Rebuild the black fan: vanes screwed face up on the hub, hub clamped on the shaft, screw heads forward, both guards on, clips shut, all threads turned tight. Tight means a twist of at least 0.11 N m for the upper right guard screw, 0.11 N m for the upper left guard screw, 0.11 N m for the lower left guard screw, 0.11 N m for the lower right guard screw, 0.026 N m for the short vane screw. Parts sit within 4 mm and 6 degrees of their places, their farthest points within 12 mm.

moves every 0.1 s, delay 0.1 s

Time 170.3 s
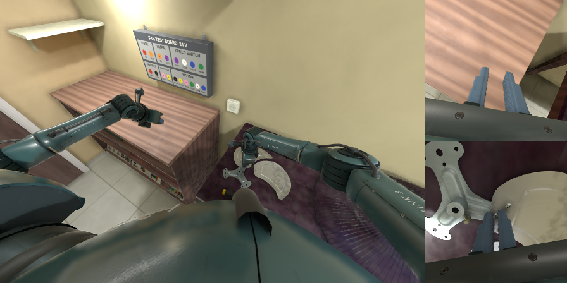C549 R540659348500600499515501599008e575572290 L437610377512579560598500480023e384566285 E511549

R500502499500555500500
R500502499500555500500
R500502499500555500500
R500502499500555500500
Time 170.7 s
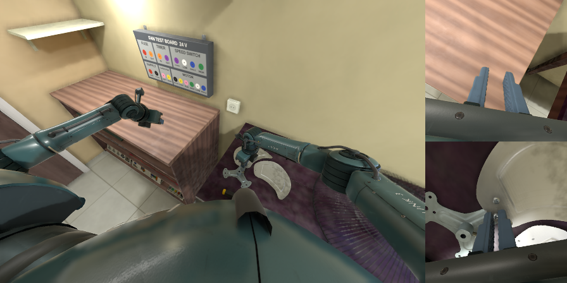C549 R540659348500600500582500558008e575573290 L437610377512579560598500480023e384566285 E511549

R500502500499554500500
R500502500499554500500
R500502500499555500500
R500502499500555500500
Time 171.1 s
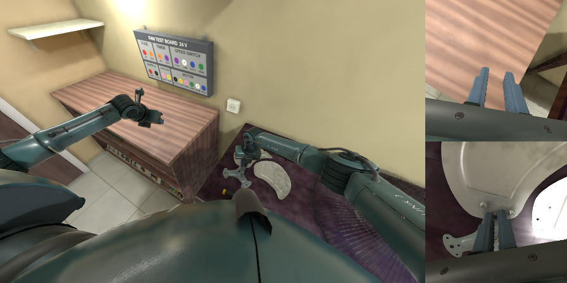C549 R540659348500600500598500482008e575574289 L437610377512579560598500480023e384566285 E511549

R500502500500555499500
R500502500499555500500
R500502500499555500500
R500502500499555500500
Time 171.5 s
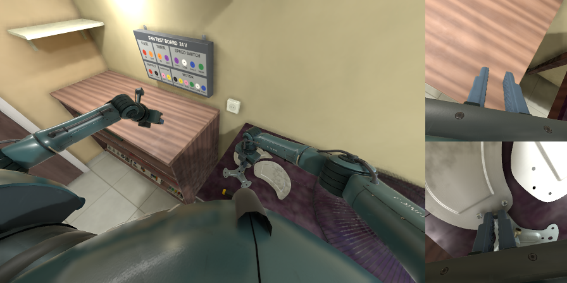C549 R540659348500600500556500417008e575575288 L437610377512579560598500480023e384566285 E511549

R500502500500555500500
R500502500500555500500
R500502500499555500500
R500502499499551500500
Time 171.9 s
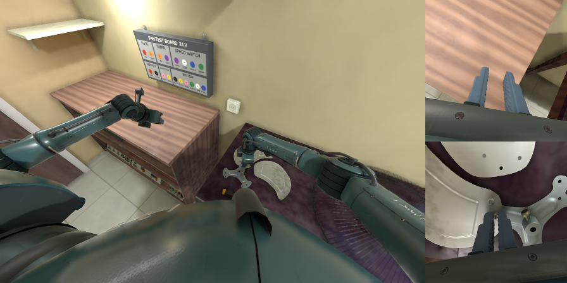C549 R540659348500600500489500401008e575577287 L437610377512579560598500480023e384566285 E511549

R500502499500533500500
hold
hold
hold
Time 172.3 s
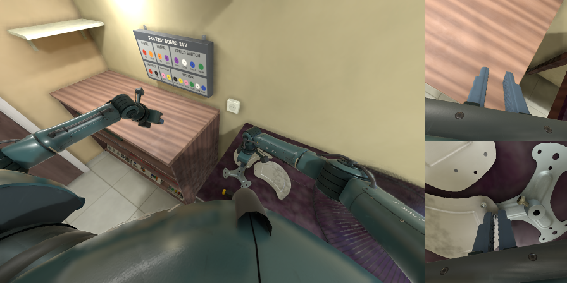C549 R540659348500600500443500418008e574578287 L437610377512579560598500480023e384566285 E511549

R500502500499500500505
hold
hold
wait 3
R500487500500498500525e509491502
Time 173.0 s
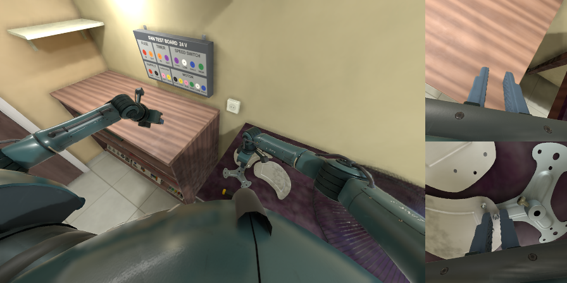C549 R540660348500600499443500418013e574578287 L437610376512579560598500480023e384566285 E511549

R500475499500494500500
R498473495501482500500
R494480489500470500500
R490489482500464500500
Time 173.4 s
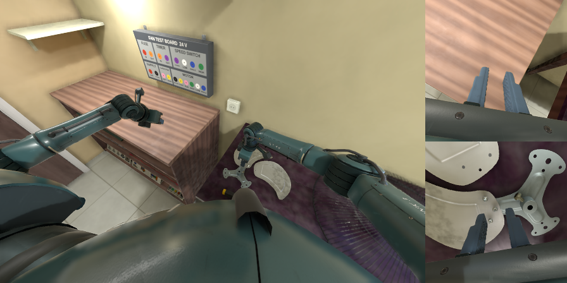C549 R539652347500600500453500412033e579574288 L437610377512579560598500480023e384566285 E511549

R486496477500464500500
R487500478500469500500
R490500483500477500500
R495500491500488500500
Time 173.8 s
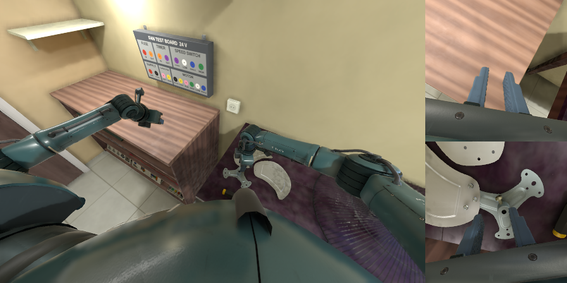C549 R534649339500600500502500400038e584573287 L437610377512579560598500480023e384566285 E511549

hold
R499500500
hold
hold
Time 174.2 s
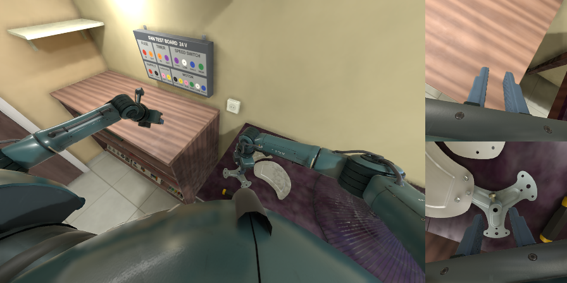C549 R533649337500600501512501401038e584573286 L437610376512579560598500480023e384566285 E511549

hold
R500506500
R500512501501500499500
R500517501
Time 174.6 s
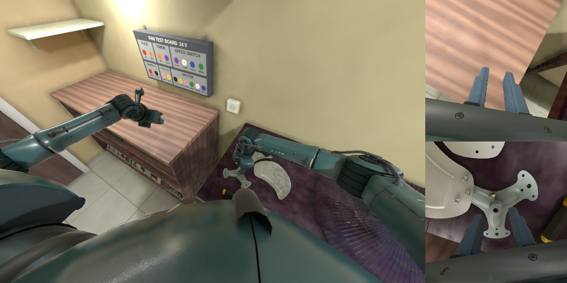C549 R533650337500600500512500401038e584573286 L437610376512579560598500480023e384566285 E511549

R500518501
R500518500
R500515500
R500509500
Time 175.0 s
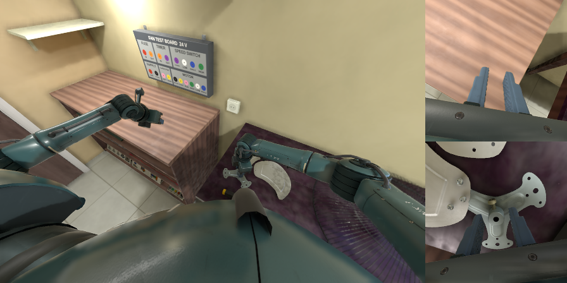C549 R533658337501600501512501401038e581576286 L437610376512579560598500480023e384566285 E511549

hold
hold
hold
R501500500500500500477
hold
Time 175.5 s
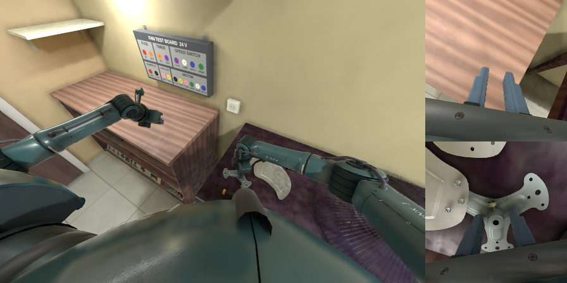C549 R533659337501600501512501401038e580577285 L437610376512579560598500480023e384566285 E511549

R500500500
hold
hold
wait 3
R500491500
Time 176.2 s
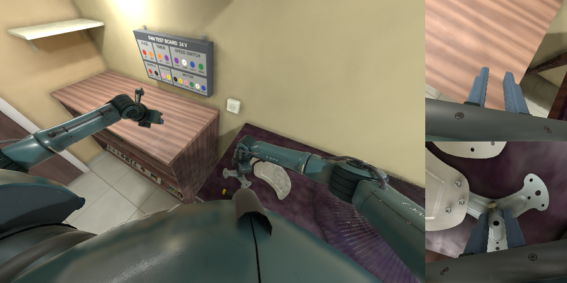C549 R533660337501600501512501401023e580577285 L437610376512579560598500480023e384566285 E511549

R500481500500499500500
R500473501500497500500
R500472500500494500500
R500481500501486500500
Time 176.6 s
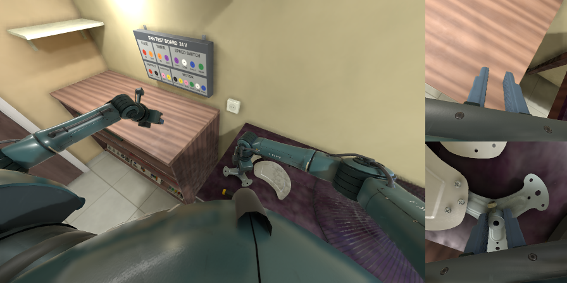C549 R533653337501600501514501401023e583574286 L437610376512579560598500480023e384566285 E511549

R500492500501478500500
R500499500500474500500
R500499501500474499500
R500499501501473499500
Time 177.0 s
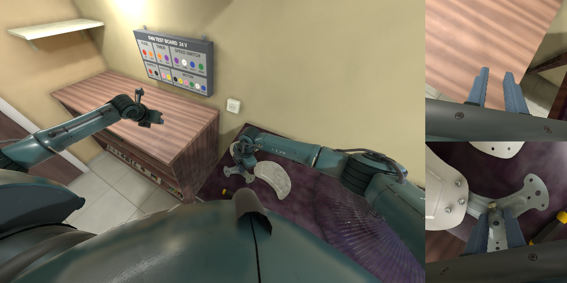C549 R533648337500600502541501409023e585571287 L437610376512579560598500480023e384566285 E511549

R500499500501473500500
R500500499500473500500
R500500500500474500500
R499499501501473500500
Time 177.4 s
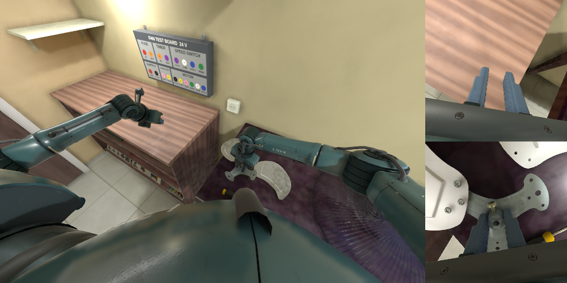C549 R533648337500600502569501428023e585570287 L437610376512579560598500480023e384566285 E511549

R500499501501473500500
R500499500501473500500
R500499500500473500500
R500499500500474500500
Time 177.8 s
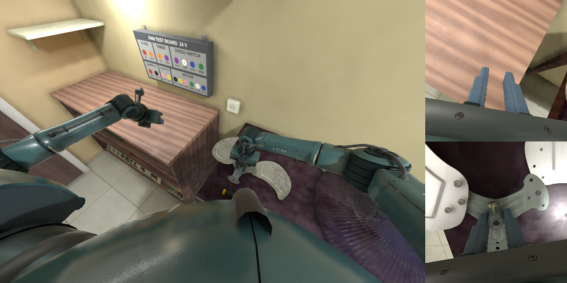C549 R533648337500600502592501461023e585569288 L437610376512579560598500480023e384566285 E511549

R501499501501474500500
R502500502501473500500
R502499504500473500500
R502499505500473501500
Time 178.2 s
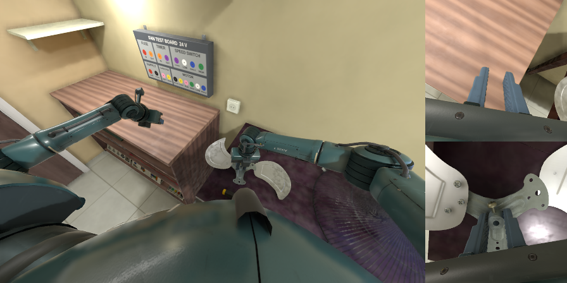C549 R533648337499600502600501504023e585567289 L437610376512579560598500480023e384566285 E511549

R503499506500473501500
R503500506501474500500
R503500506501474500500
R503503505500478500500
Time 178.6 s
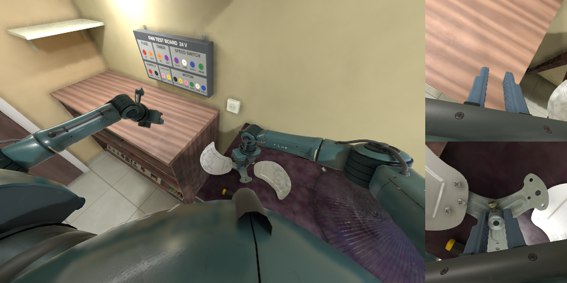C549 R534648339498600501593501538023e584566289 L437610376512579560598500480023e384566285 E511549

R503507504500483500500
R501513502500490500500
R500517501500495500500
R500519500
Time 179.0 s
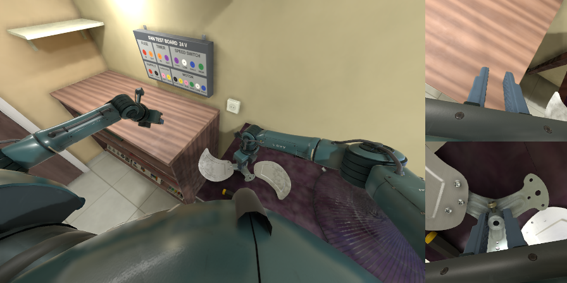C549 R535650341498600501578501563023e583567290 L437610376512579560598500480023e384566285 E511549

R500518500
R500511500
hold
R500500500
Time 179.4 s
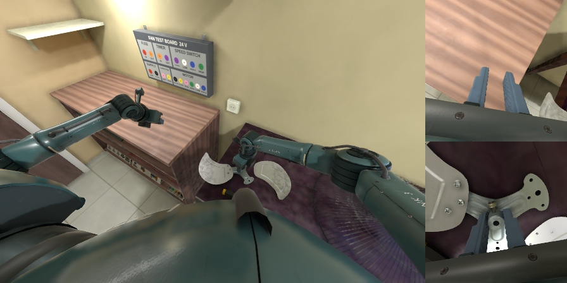C549 R535659341498600500576501565023e579571289 L437610376512579560598500480023e384566285 E511549

hold
hold
R500502500
R500504500
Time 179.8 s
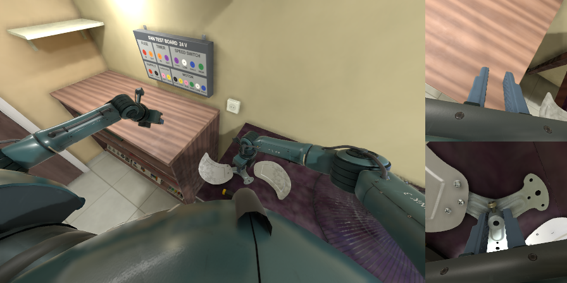C549 R535659341498600501576501565023e579571289 L437610376512579560598500480023e384566285 E511549

R500505500
R500499500
hold
hold
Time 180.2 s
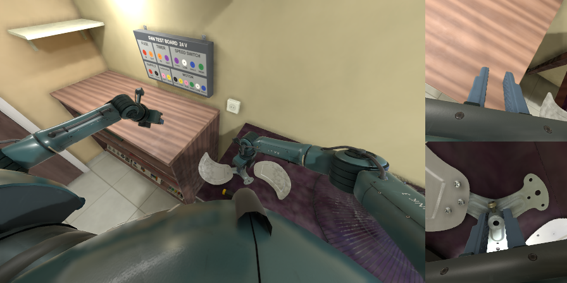C549 R535659341499600501576501565023e579572289 L437610376512579560598500480023e384566285 E511549

hold
hold
hold
R500500500500500500513
hold
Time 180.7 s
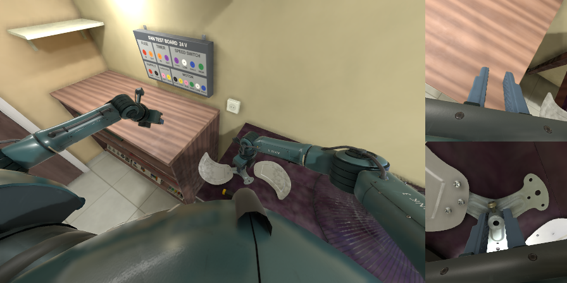C549 R536659341498600501576501565023e579571289 L437610376512579560598500480023e384566285 E511549

hold
hold
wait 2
R501486499500500500488
R501470498501499502500
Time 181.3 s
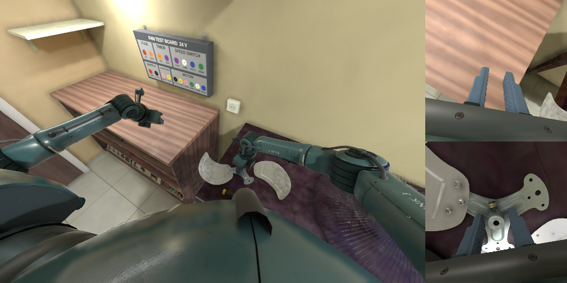C549 R536659341498600501576501565036e579571289 L437610376512579560598500480023e384566285 E511549

R502454496503495507500
R503444492505490512500
R505438489507488515500
R506439486508487516500
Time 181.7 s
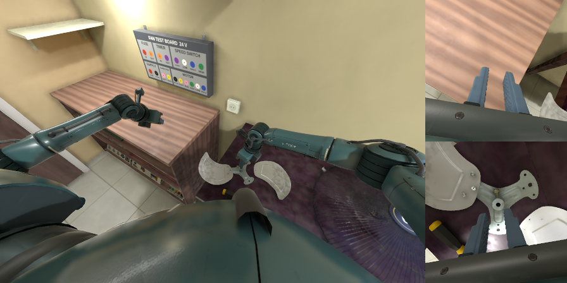C549 R536642340489599505571505570024e592563287 L437610376512579560598500480023e384566285 E511549

R507438484509487516500
R507438484510487516500
R507438484510487516500
R508438484510487516500
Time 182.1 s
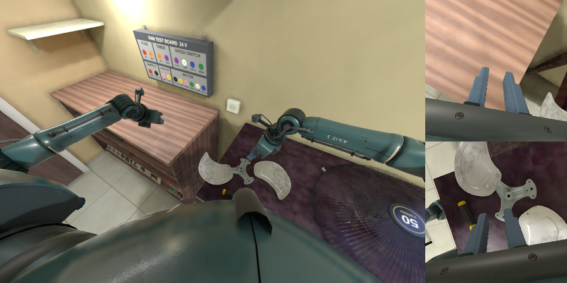C549 R539616333466593513555509583024e612555275 L437610377512579560598500480023e384566285 E511549

R508438484510487516500
R508437483510487516500
R508437482509486516500e519486470
R507439483509487516500
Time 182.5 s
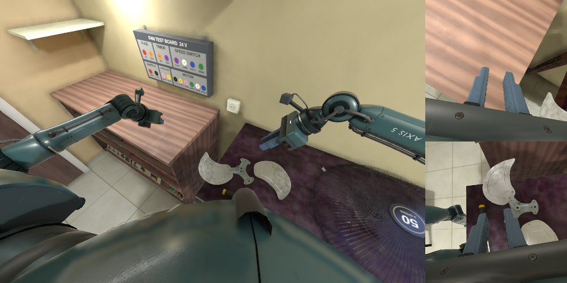C549 R542590326443580518537506593024e623549261 L437610377512579560598500480023e384566285 E511549

R506448486508489514500
R505461489506492510500
R503479495503495506500
R501493499
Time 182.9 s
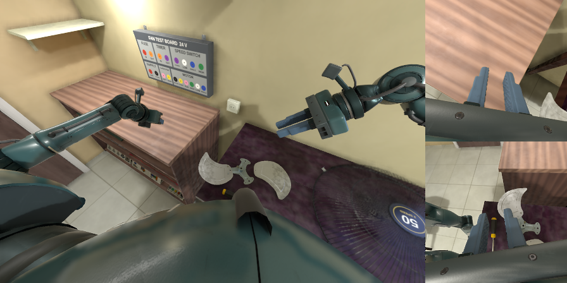C549 R545568320426566516521500598024e628546251 L437610377512579560598500480023e384566285 E511549

R500500500
hold
hold
hold
B500500498
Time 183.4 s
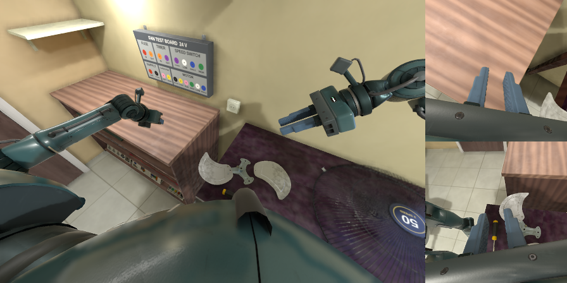C549 R545566319425564515519500598024e629546251 L437610376512579560598500480023e384566285 E511549

B500499490
B500497479
B500496468
B500495458
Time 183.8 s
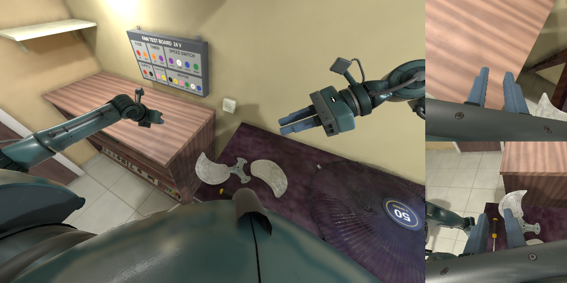C549 R545566319425564515519500598024e628546252 L437610377512579560598500480023e383566284 E512549

B500494449
B500492441
B500491433
B500491426
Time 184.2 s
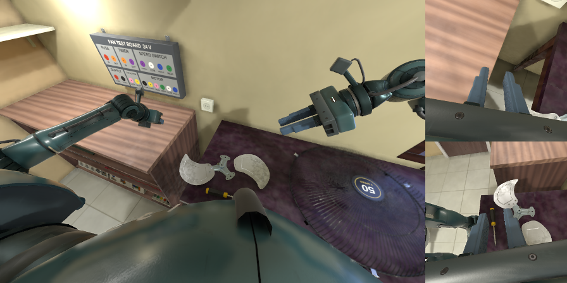C549 R545566319425564515519500598024e627546254 L437610376512579560598500480023e382566282 E511549

B500491423
B500491421
B500490419
R500500500 B500490419
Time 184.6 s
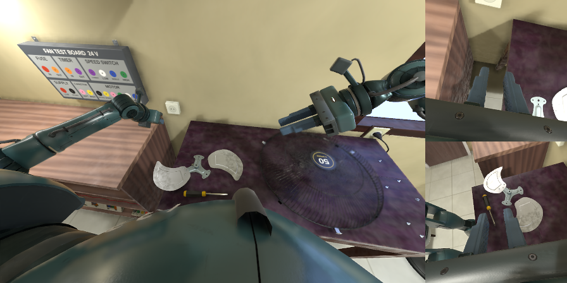C549 R545566319425564515519500598024e627546255 L437610377512579560598500480023e382566281 E511549

B500490421
B500491424
B500491429
B500492435
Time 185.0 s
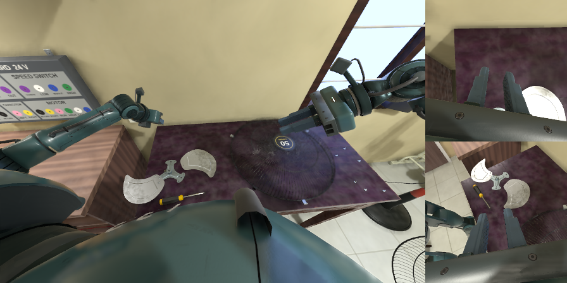C549 R545566319425564515519500598024e627546254 L437610377512579560598500481023e382566282 E511549

B500493443
B500494451
B500495460
B500496470
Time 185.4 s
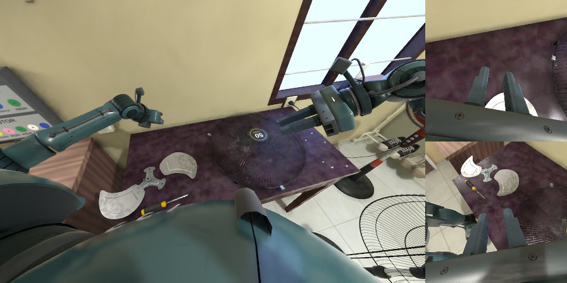C549 R545566319425564515519500598024e628546253 L437610377512579560598500481023e383566283 E511549

B500498482
B500499493
hold
hold
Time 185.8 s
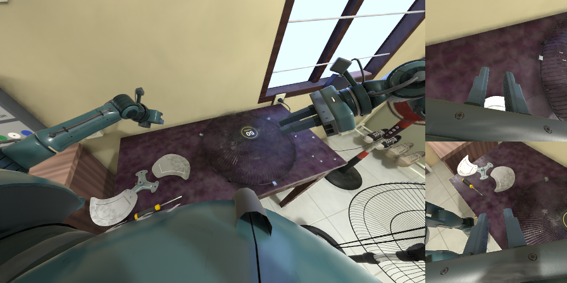C549 R545566319425564515519500598024e629546251 L437610376512579560598500481023e384566285 E511549

hold
hold
L500502499498495494521
L501505498495490487500
L501508496492484481500
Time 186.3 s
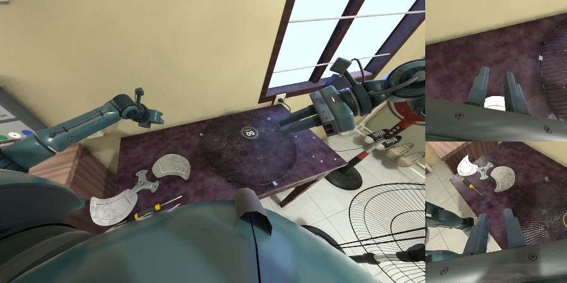C549 R545566319425564515519500598024e628546251 L437610376513579560598497483027e384566285 E511549

L503509496490481476500
L503510495489479474500
L502509496488478474500
L502510496487478476500
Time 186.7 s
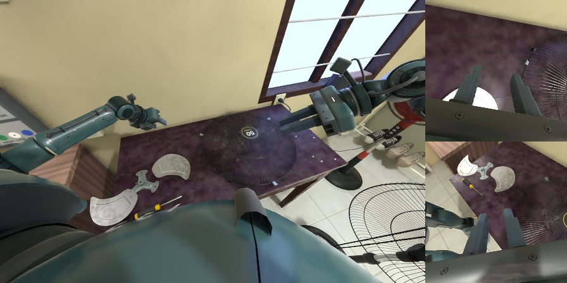C549 R545566319425564515519500598024e628546251 L438614375525581554593465511044e383568283 E511549

L502510495486478477500
L502510495485478477500
L502510495484477478500
L502511495483477479500
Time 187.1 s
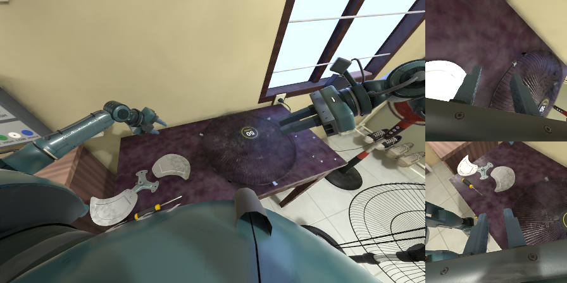C549 R545566319425564515519500598024e628546251 L439618373535580548570444543044e384571281 E511549

L501510495482477481500
L501510495481477483500
L501511494480476484500
L501512494479476485500
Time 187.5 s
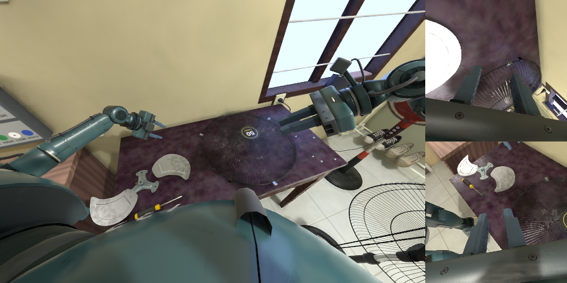C549 R545566319425564515519500598024e629546251 L440622371545580540527445579044e385574280 E511549

L500511495479475487500
L500511495479474489500
L500511495478474491500
L500512494478474493500
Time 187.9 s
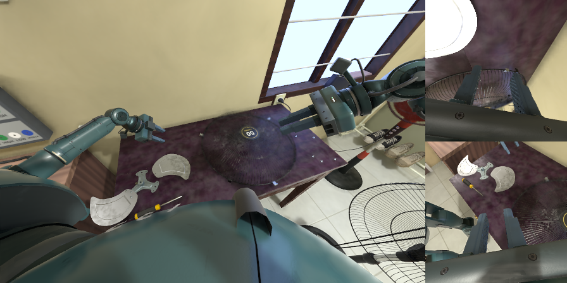C549 R545566319425564515519500598024e629546251 L440627368548582533485471595044e387577281 E511549

L500512494478473495500
L499511494478472496500
L499511495478472497500
L499512495479471499500
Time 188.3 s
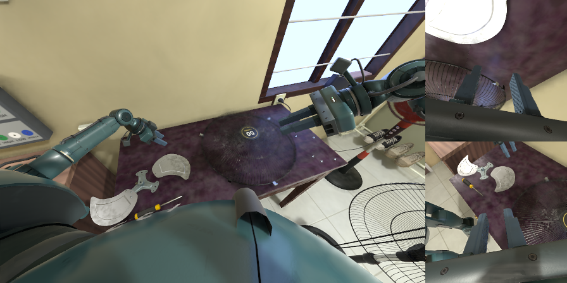C549 R545566319425564515519500598024e629546251 L439632366544587524448503585044e390578283 E511549

L498511495480471502500
L498511494481470504500
L498511494482469505500
L498511494484469506500
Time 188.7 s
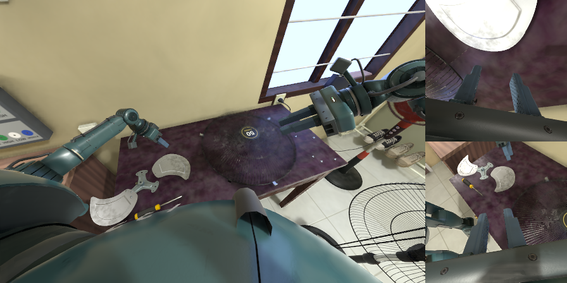C549 R545566319425564515519500598024e629546251 L439637364535593514417523551044e393580286 E511549

L497510495485469508500
L497510495486468510500
L497510495488468510500
L498510494488468510500
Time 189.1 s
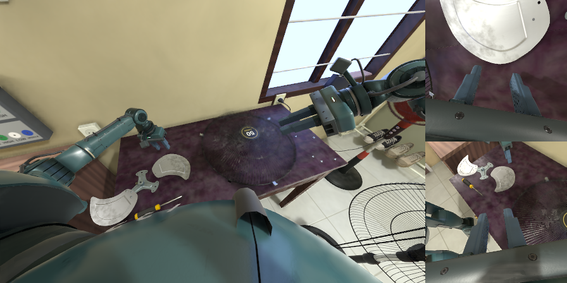C549 R545566319425564515519500598024e629546251 L437641362519598506402519504044e398582290 E511549

L497510494489469510500
L498510494491475509500
L499510494494484506500
L500507496497492503500
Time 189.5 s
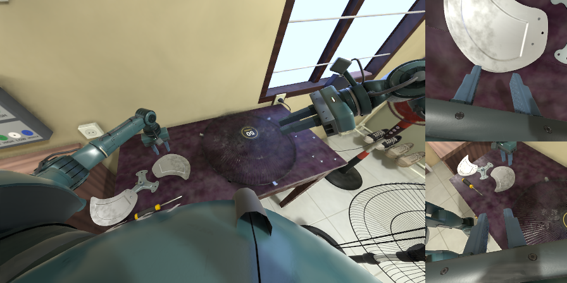C549 R545566319425564515519500598024e628546251 L436646359505600496408503460044e404584293 E511549

hold
hold
hold
L499506500
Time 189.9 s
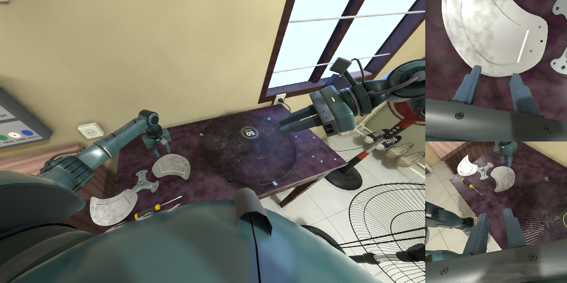C549 R545566319425564515519500598024e629546251 L436648358503600494411500453044e405585293 E511549

L499513500500501500500
L500519499
L500520499500501500500
L500518499
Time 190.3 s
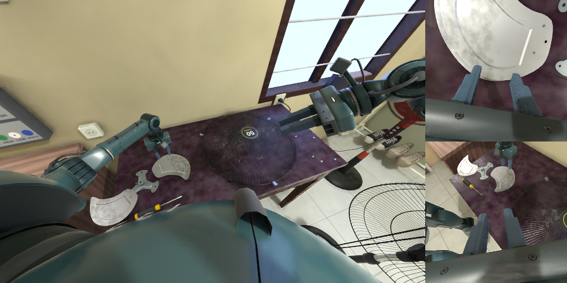C549 R545566319425564515519500598024e629546251 L436652358503600494411500454044e407586293 E511549

L499514500
L500507500
L500502500
hold
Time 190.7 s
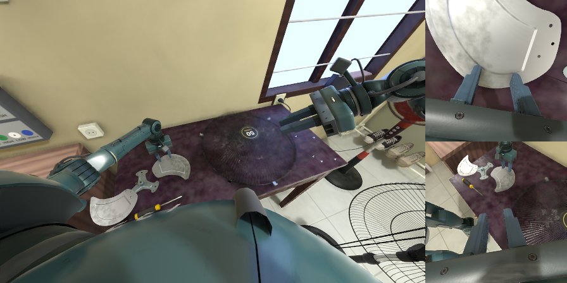C549 R545566319425564515519500598024e629546251 L436658358503600494411500455044e409587293 E511549

hold
L500501500
hold
L500502500
hold
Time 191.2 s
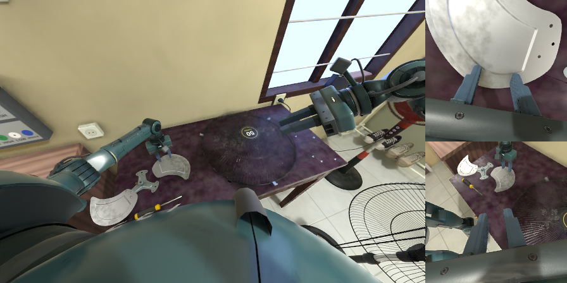C549 R545566319425564515519500598024e628546251 L436658358503600494411500455044e408588293 E511549

hold
hold
L500502500
hold
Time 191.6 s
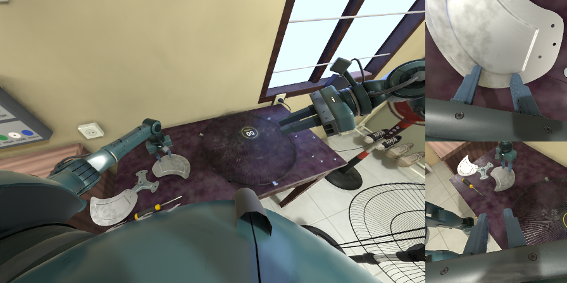C549 R545566319425564515519500598024e628546251 L436658358503600494411500455044e409588293 E511549

L497502503
L492501510
L488501516
L487502518
